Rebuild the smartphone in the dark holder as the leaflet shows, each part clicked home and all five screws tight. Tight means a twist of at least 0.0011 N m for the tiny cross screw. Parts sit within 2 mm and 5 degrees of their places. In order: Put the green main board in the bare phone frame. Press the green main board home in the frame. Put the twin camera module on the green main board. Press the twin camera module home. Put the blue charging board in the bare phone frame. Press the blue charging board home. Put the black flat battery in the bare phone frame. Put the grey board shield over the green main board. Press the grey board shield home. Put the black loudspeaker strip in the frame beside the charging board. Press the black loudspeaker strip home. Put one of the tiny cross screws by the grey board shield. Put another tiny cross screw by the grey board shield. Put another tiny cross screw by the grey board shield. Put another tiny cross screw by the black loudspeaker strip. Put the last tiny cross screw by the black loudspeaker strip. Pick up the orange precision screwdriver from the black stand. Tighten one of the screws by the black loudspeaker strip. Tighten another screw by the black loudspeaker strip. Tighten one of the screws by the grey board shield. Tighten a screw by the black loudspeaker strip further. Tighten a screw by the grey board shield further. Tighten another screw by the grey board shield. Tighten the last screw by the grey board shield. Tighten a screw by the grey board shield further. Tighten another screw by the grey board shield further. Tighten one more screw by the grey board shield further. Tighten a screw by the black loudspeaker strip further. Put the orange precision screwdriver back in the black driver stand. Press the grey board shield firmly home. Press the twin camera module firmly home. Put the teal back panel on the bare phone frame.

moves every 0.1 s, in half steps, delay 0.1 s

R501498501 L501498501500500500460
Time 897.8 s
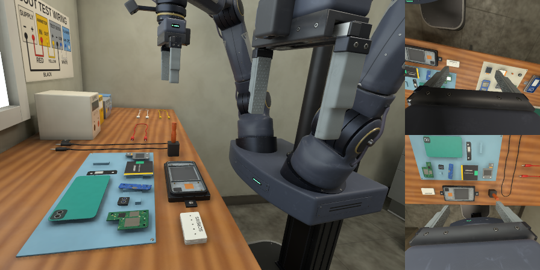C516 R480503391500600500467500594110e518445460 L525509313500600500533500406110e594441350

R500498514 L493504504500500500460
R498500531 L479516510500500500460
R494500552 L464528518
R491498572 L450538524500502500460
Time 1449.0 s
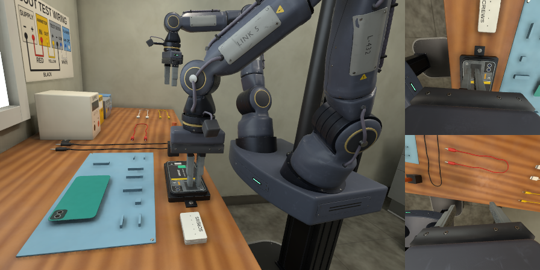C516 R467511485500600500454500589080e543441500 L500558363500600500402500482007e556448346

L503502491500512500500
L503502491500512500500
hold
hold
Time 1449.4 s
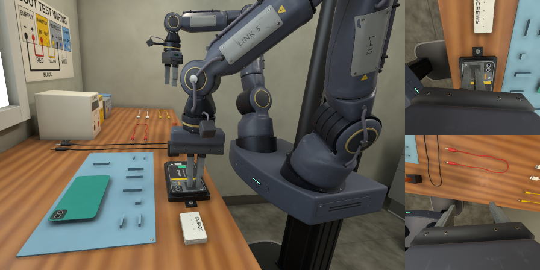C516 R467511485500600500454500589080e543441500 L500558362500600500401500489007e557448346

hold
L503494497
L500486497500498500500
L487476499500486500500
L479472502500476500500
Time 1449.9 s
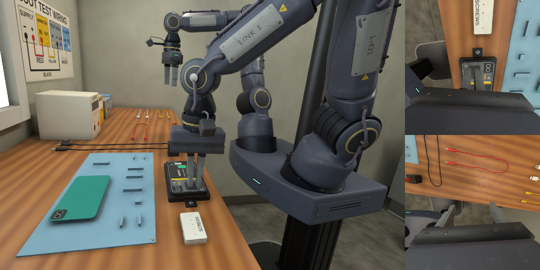C516 R467511485500600500454500589080e543441500 L499556362500600500401500488007e558448346

L484482502500482500500
L494492500
hold
hold
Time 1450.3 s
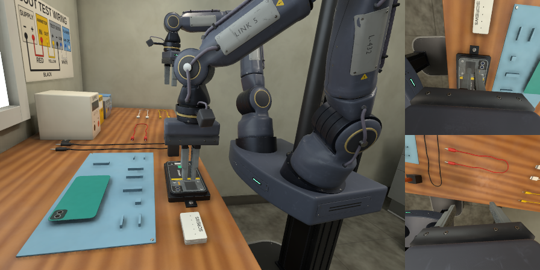C516 R467511485500600500454500589080e543441500 L496553362500600500403500478007e557447347

L488512486
L475524474
L478524476
L491514492
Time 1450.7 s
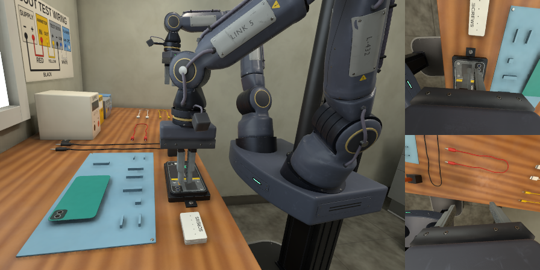C516 R467511485500600500454500589080e543441500 L493556359500600500402500478007e553450345

L500506500
L503504500
L503502500
L504500501
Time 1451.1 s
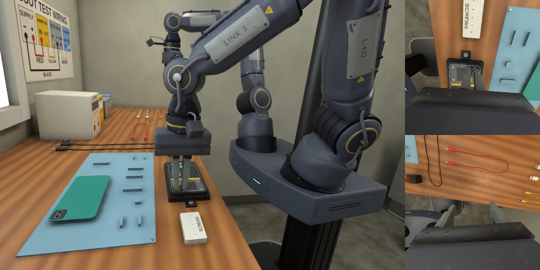C516 R467511485500600500454500589080e543441500 L492558358500600500402500478007e552450345

hold
L506500500
hold
hold
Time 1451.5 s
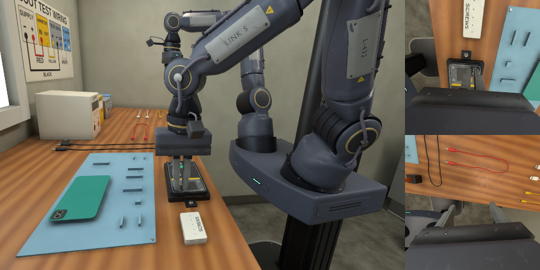C516 R467511485500600500454500589080e543441500 L493558358500600500402500478007e553450345

hold
L504494501
L504486501
L504476501
L504474501
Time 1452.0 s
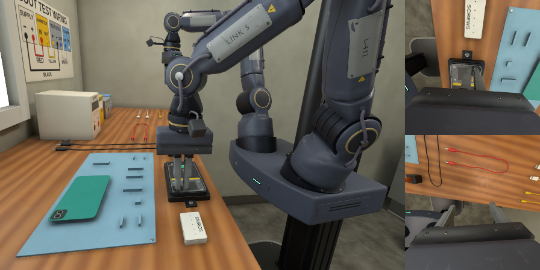C516 R467511485500600500454500589080e543441500 L493556358500600500403500478007e554449345

L503480500
hold
hold
hold
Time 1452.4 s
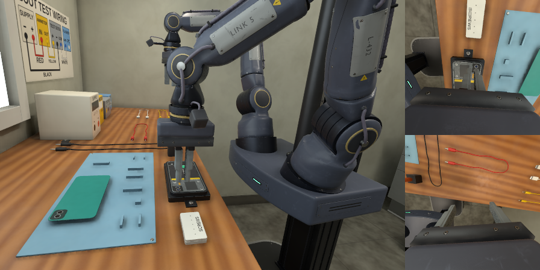C516 R467511485500600500454500589080e543441500 L493553358500600500403500478007e556449346

L499512499
L494524497
L496524496
L499514499
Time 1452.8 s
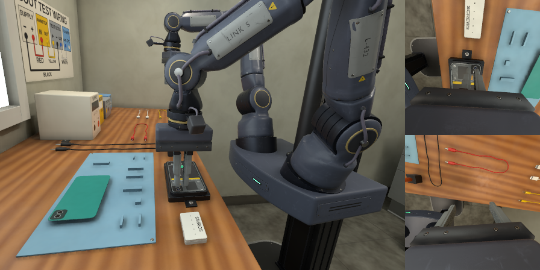C516 R467511485500600500454500589080e543441500 L492557358500600500402500478007e553450345

L503508500
L503506500
L503502500
L506502500
hold
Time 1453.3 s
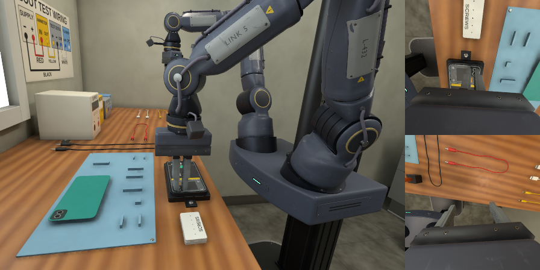C516 R467511485500600500454500589080e543441500 L492558358500600500402500478007e553450345

L507502501
hold
hold
L503504500
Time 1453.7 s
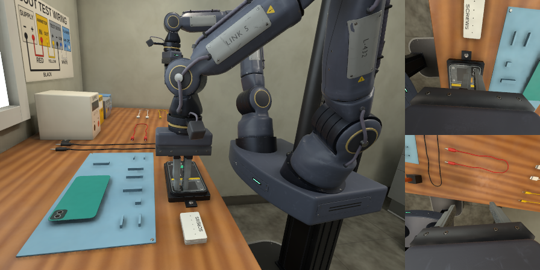C516 R467511485500600500454500589080e543441500 L493558358500600500402500478007e553450345

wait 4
L503496500
L504486501
L504468504
L504458510
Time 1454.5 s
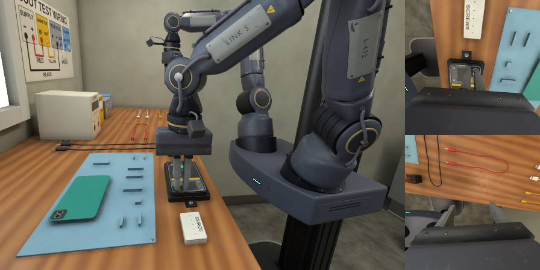C516 R467511485500600500454500589080e543441500 L493556358500600500403500478007e554449345

L503468508
hold
hold
hold
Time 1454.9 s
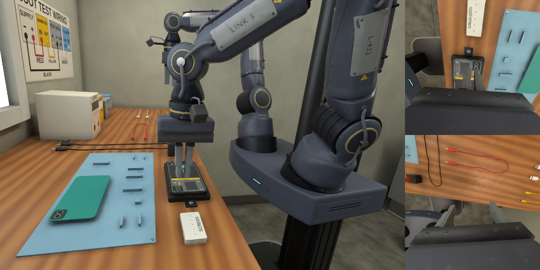C516 R467511485500600500454500589080e543441500 L493551359500600500403500478007e556448346

L500496514
L498496534
L495494554
L494494567
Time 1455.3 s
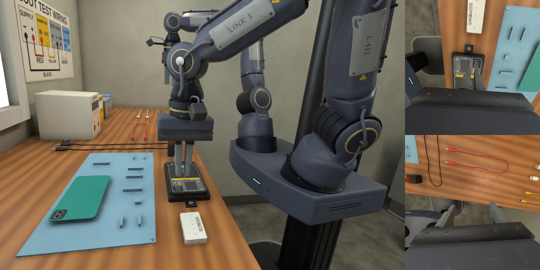C516 R467511485500600500454499589080e543441500 L493551364500600500403500478007e555448348

L492492581
L489492589
L490494585
L493494577
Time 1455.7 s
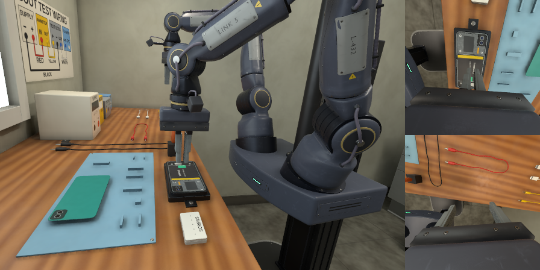C516 R467511485500600500454499589080e543441500 L491549381500600500402500478007e550448354

L495494557
L496494541
L500498520
hold
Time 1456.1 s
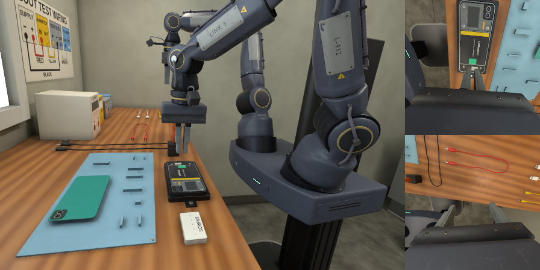C516 R467511485500600500454500589080e543441500 L489549391500600500402500478007e547448358

hold
L501498499
L500498497
L491490489
L483484478500500500540
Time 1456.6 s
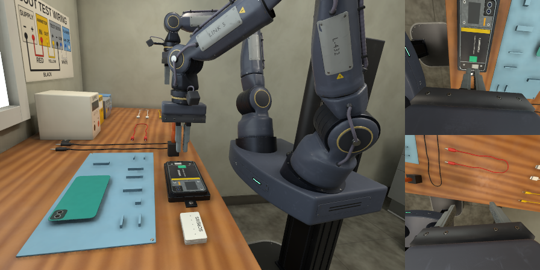C516 R467511485500600500454500589080e543441500 L489549391500600500402500478007e547448358

L470482462500500500540
L457488450500500500540
L444492435499498501540
L438494426499498501540
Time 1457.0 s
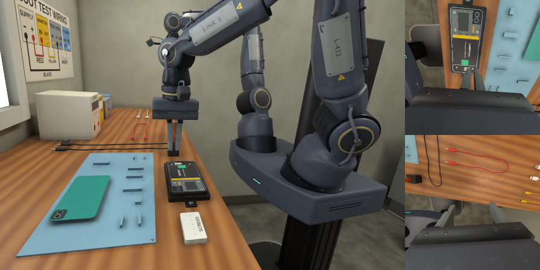C516 R467511485500600500454500589080e543441500 L482546383500600500403500478015e544451355

L434496422500500500540
L432500421500500500540
L432502421500500500537
L435504426
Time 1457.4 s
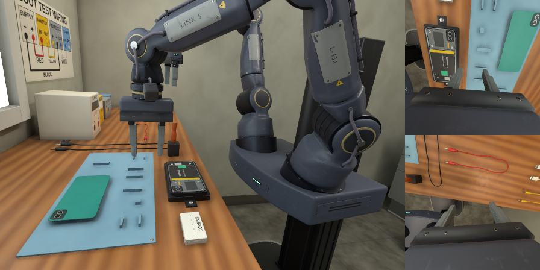C516 R467511485500600500454500589080e543441500 L467545368501600500403501477060e537457351

L434504425
L435506426
L442508430
L448510439
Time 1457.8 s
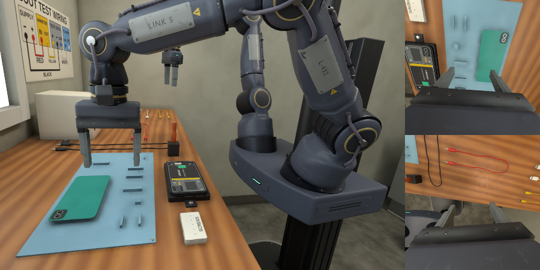C516 R467511485500600500454499589080e543441500 L453546353501600501403501477084e527468348

L462510455
L474510469
L488506486
L497500494
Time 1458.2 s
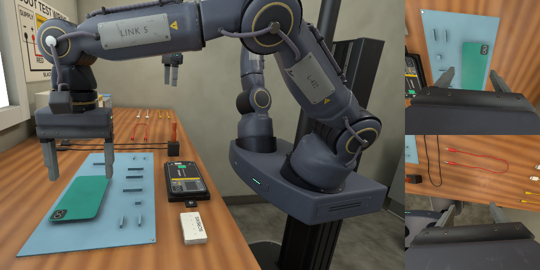C516 R467511485500600500454499589080e543441500 L446549344501600500403501477084e522474347

hold
hold
L503532503
L503560506
L503562506
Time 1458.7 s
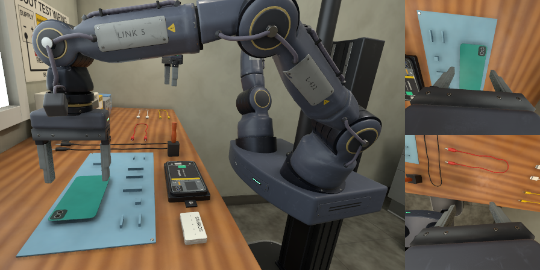C516 R467511485500600500454500589080e543441500 L446553344500600500403501477084e521476346

L501538501
L503518500
hold
hold
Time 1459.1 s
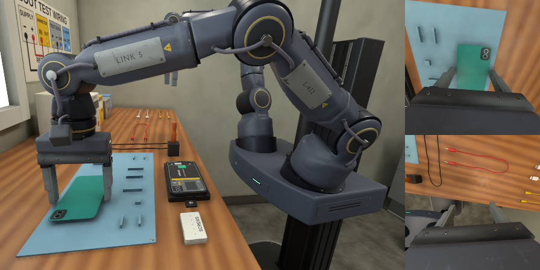C516 R467511485500600500454500589080e543441500 L446560345501600500403501477084e521478346

L500496500499500501486
hold
hold
hold
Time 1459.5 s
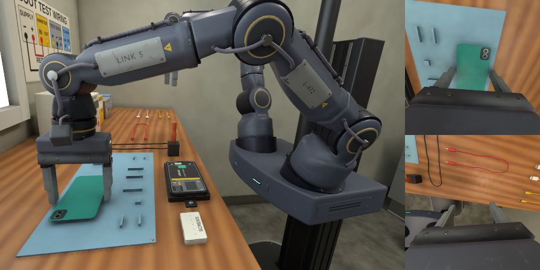C516 R467511485500600500454500589080e543441500 L446560345500600500403500477080e521478346

L503500500
hold
hold
L503500500500500500495
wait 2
L503490500
L506478503
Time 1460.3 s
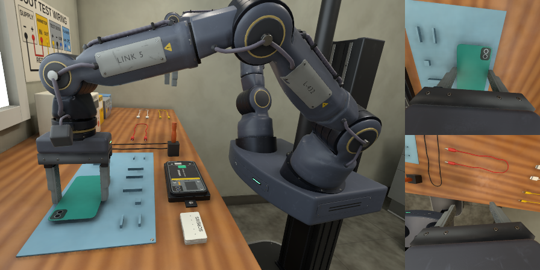C516 R467511485500600500454500589080e543441500 L446560345500600500403500477073e521477346

L521466515
L544462529
L567466543
L584476554
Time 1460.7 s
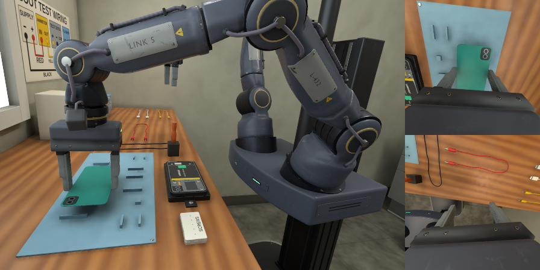C516 R467511485500600500454500589080e543441500 L453553350500600499403499477073e528468347

L590486559
L592492561
L582496554501500499500
L574498547
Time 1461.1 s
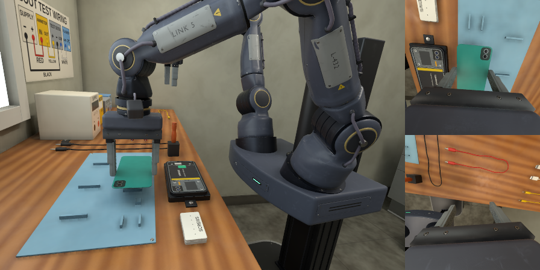C516 R467511485500600500454500589080e543441500 L471551362500600499403499477073e540456348

L556500534
L539502523
L520502514
hold
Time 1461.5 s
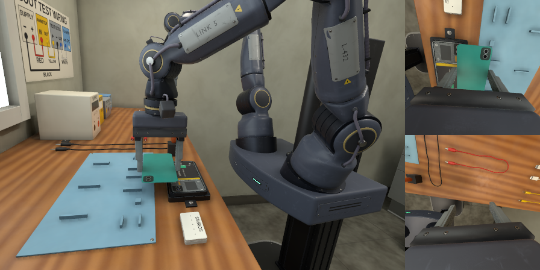C516 R467511485500600500454500589080e543441500 L480552367500600500403500477073e545453349

hold
hold
L527506504
L551512510
L567512514
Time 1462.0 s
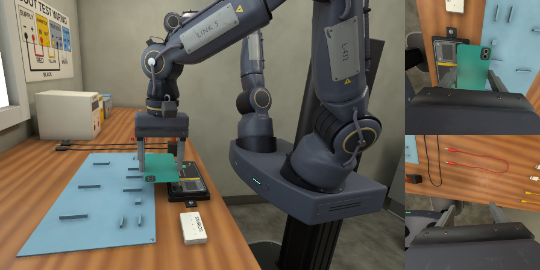C516 R467511485500600500454500589080e543441500 L483553368500600500403500477073e547451349

L563510516
L547512512
L526514505
L510512501
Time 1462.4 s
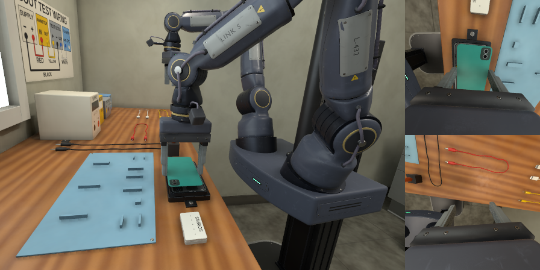C516 R467511485500600500454500589080e543441500 L494556370500600500403500477073e552449349

L506510500500500500514
L503504500500500500505
hold
hold
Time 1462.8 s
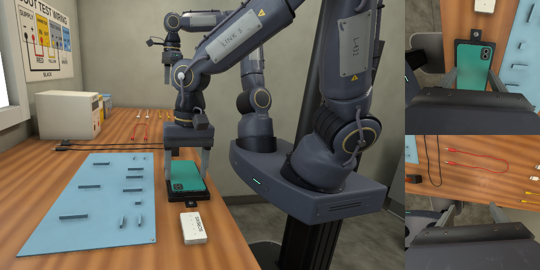C516 R467511485500600500454500589080e543441500 L494557370500600500403500477073e551449349

hold
hold
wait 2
L503494500
L500490503501500501460
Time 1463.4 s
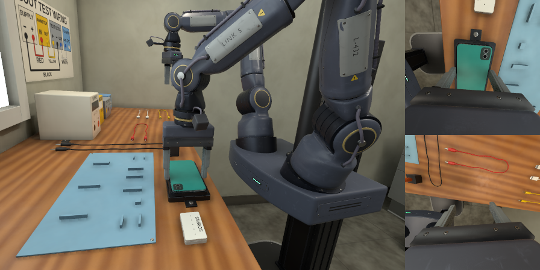C516 R467511485500600500454500589080e543441500 L494557370500600500403500477078e551449349

L496490518501500501460
L495494531500498500460
L496498527500500500460
L500500511500500500460
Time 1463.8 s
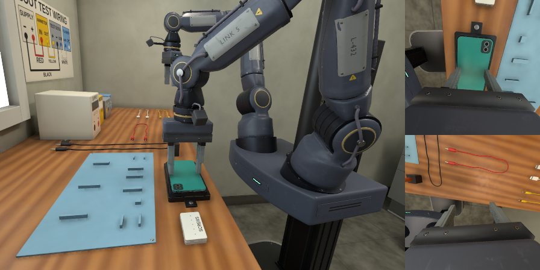C516 R467511485500600500454500589080e543441500 L493556375500600500403500477041e550449351

L501500501500500500473
hold
L501500499
L501502499
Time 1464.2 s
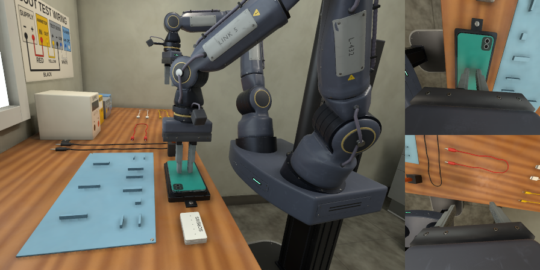C516 R467511485500600500454500589080e543441500 L493556375500600500403500477014e550449351

L501504499
L503504500
L503506500
L503508500
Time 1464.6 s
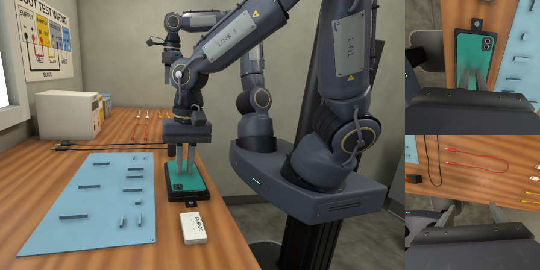C516 R467511485500600500454500589080e543441500 L493557375500600500403500477014e549449351

hold
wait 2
L501490499
L501478499
L501478501
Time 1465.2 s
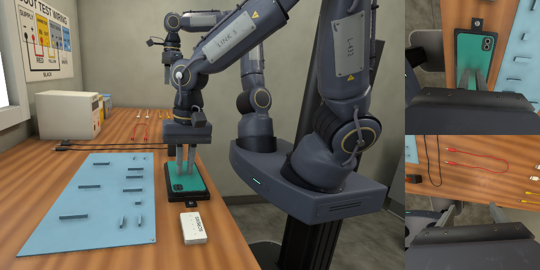C516 R467511485500600500454500589080e543441500 L493556375500600500403500477014e550449351

hold
hold
L501498499
hold
hold
